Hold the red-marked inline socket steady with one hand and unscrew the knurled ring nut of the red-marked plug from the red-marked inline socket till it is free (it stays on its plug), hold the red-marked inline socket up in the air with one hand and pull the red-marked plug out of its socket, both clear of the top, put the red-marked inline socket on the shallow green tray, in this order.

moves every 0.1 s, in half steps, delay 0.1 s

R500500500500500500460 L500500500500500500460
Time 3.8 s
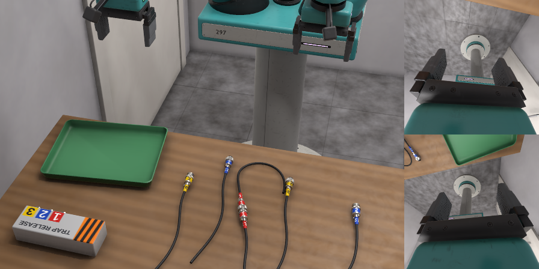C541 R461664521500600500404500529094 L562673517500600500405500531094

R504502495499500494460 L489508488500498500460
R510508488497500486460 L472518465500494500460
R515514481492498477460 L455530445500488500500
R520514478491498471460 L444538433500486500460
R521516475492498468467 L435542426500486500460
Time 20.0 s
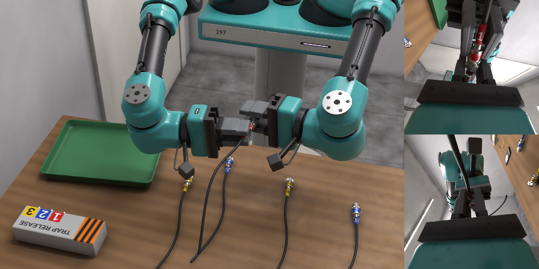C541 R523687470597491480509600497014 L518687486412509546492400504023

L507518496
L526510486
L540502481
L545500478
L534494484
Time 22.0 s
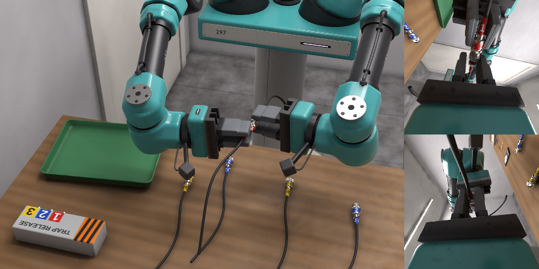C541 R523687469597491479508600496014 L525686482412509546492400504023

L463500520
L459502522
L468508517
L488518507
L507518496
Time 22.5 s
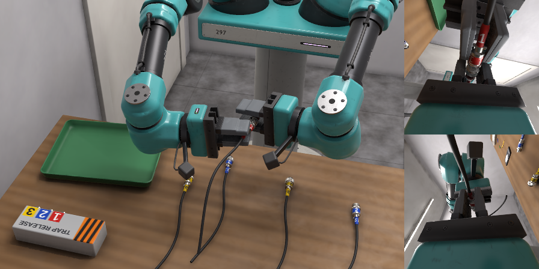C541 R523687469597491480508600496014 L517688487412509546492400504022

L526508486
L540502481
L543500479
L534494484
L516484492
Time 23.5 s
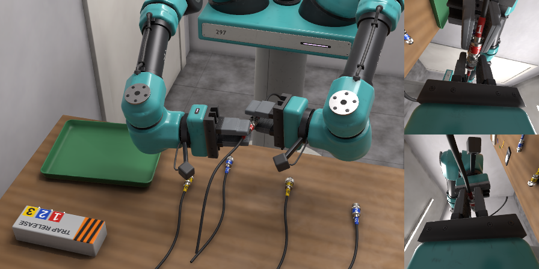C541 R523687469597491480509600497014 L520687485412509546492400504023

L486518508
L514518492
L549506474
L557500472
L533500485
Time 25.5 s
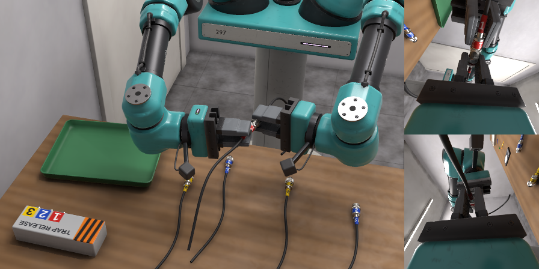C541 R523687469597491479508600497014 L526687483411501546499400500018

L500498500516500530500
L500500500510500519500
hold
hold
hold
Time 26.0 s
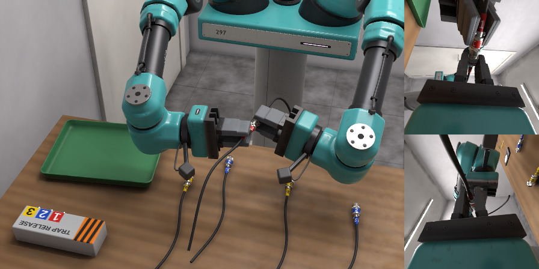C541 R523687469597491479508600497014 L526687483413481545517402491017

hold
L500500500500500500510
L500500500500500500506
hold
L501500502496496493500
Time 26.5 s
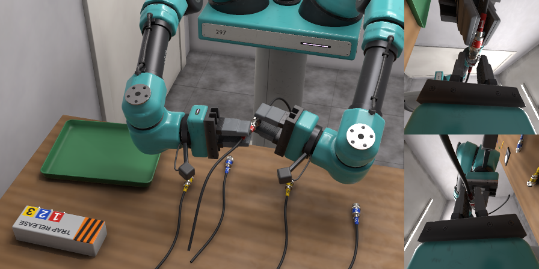C541 R523687469597491479508600496014 L526687483413481545517402491023

L500500504491490482500
L502500508488488477500
L505502509486486474500
L504502507486486474500
L504500507486486474500
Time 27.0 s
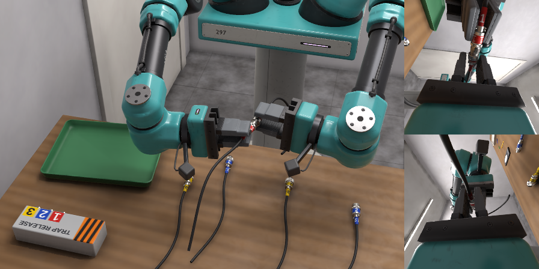C541 R523687469597491480508600496014 L526687484407501537500400502023

L504504507488486473500
L504502507486486474500
L503500505490490481500
hold
hold
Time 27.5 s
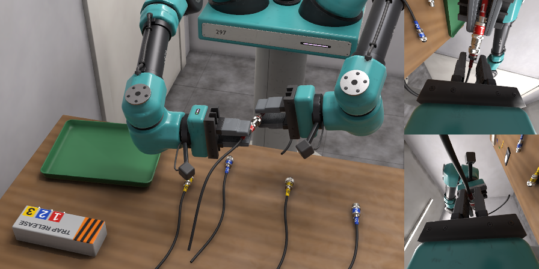C541 R523687469597491480508600496014 L527687486406523525479403511023

L500502500500500500476
hold
hold
hold
hold
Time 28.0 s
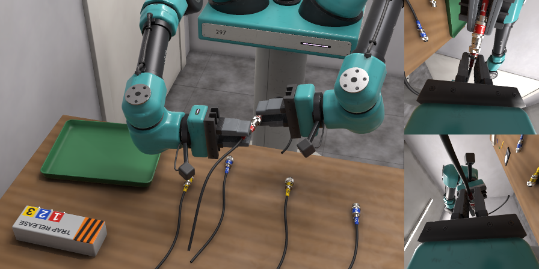C541 R523687469597491479508600496014 L527688486406523525479403511014

hold
L502500504
L505500509
L507500512
L508500516
L510500519
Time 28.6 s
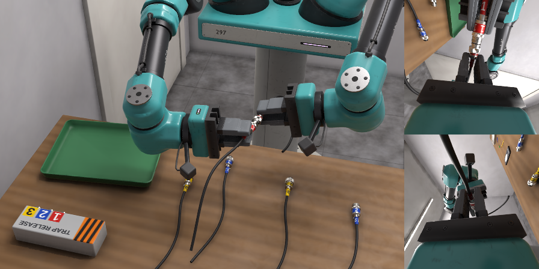C541 R524687470598491480508600497014 L528688487406523524479403511014

L512498523
L513498525
L516500526
L511500517
hold
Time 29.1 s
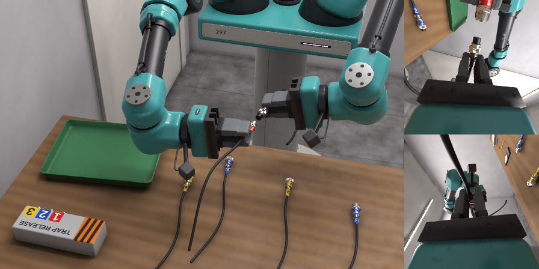C541 R523687469597491479508600496014 L532688494406523525479403511014

hold
hold
hold
R481508510511504512500 L491512487499496485500
R459518522519510524500 L482524475496492468500
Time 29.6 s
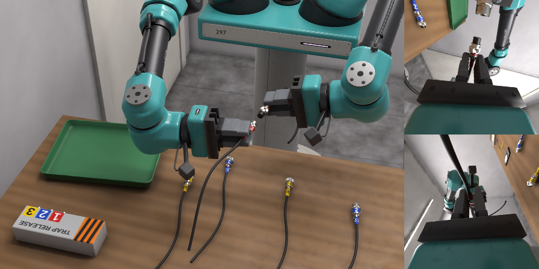C541 R523688470597492479507600498014 L532688493406525525477403511014

R447520528521512527500 L479528473494490463500
R452524528524512528500 L480530472494488463500
R452522528524512528500 L481530474494488463500
R452522528522512529500 L481530474494490463500
R452520528522512529500 L482528471494490463500
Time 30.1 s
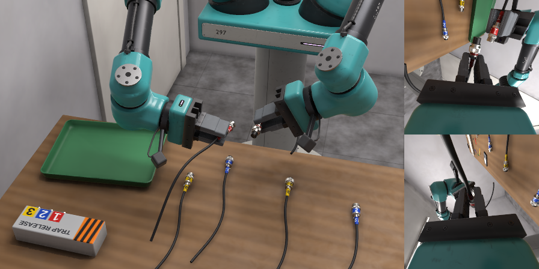C541 R509693477593522469484597519014 L526696486418556514446417512014

R450520529522512529500 L482528471494488463500
R450522529524512528500 L482528471494488463500
R452522528523510526500 L483528473494490463500
R451520526521510527500 L483526473494490463500
R449520527522512529500 L483528473494490463500
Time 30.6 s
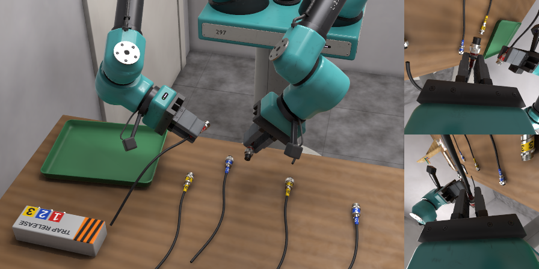C541 R496699485580551468464583542014 L522703478441581504420441509014

R450520529524512528500 L483526473494490463500
R451520531524512528500 L485528472494488463500
R449520532522512529500 L483528473494488463500
R450518529521512527500 L487532475494490463500
R448520530524512528500 L488542477495490462500
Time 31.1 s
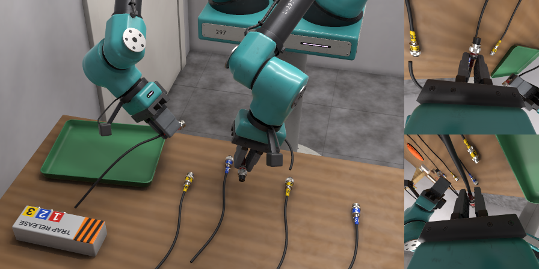C541 R482705493560575473451561562014 L518711471472596495404472502014

R449520532524512528500 L491550480494490463500
R449518532521512527500 L494552485495492469500
R449520532522512529500 L495552491497494477500
R449524532524514528500 L500546496498496488500
R453526530524514528500 L499530498497498495500
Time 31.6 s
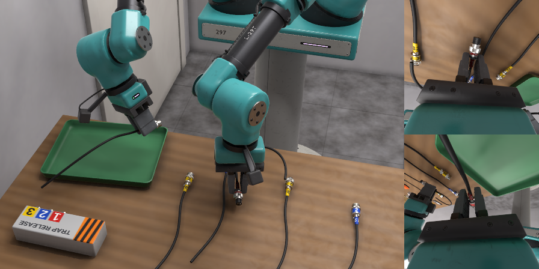C541 R468710502536592486447533578014 L516724467499600490400499496014

R457536525524512528500 L502514499499500498500
R465546523523510526500
R474550519519510524500
R482548512515508519500
R490540507508504511500
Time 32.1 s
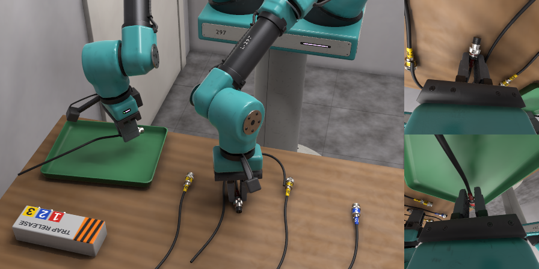C541 R458721508513599502451504587014 L516727466500599489400500495014

R497528504
R500514500
hold
hold
hold
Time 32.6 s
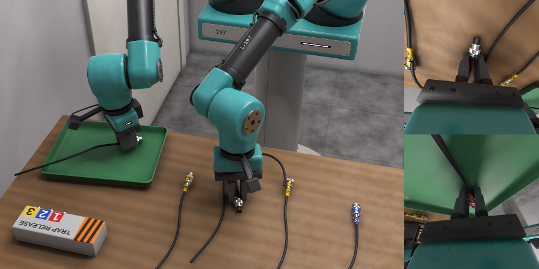C541 R457726509510599505452500588014 L516727467500599489400500495014

R500502500500500500515 L500500500500500500516
hold
hold
hold
R500498500
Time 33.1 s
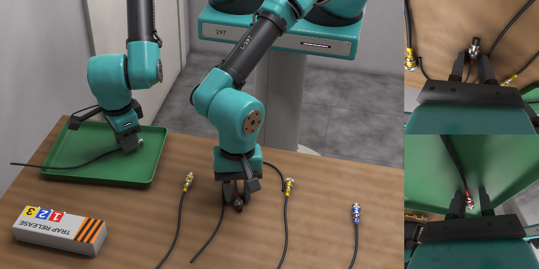C541 R457726509510599505452500588029 L516727467500599489400500495030

R500480500 L500482500
R500456500 L500456500
R503432505 L501432506
R506418515 L504420516
R508414528 L508414528
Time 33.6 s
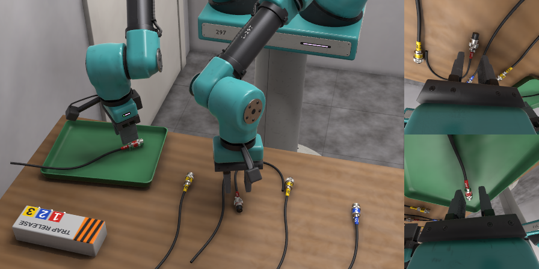C541 R457715510509599505452500588029 L516716467500599489400500495030

R512416535 L510414536
R513418536 L511418537
R511422537 L510424536
R507446526 L507446526
R503480510
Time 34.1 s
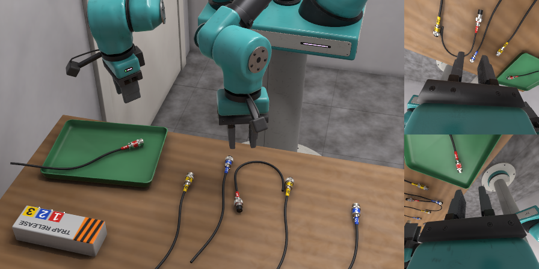C541 R460693519509599504452501588029 L519694477500599489400500495030

L501500502
R500500500
hold
hold
hold
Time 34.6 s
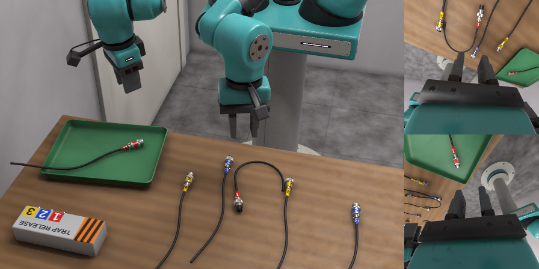C541 R460692519510599505452500588029 L519693477500599489400500495030

hold
hold
hold
hold
hold
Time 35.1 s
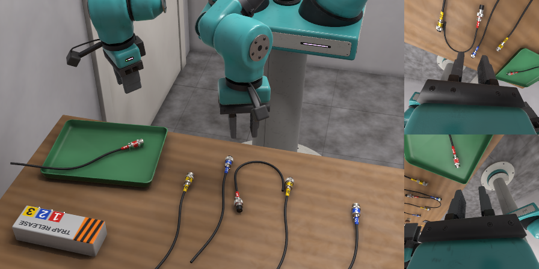C541 R460692519510599505452500588029 L519693477500599489400500495030

done
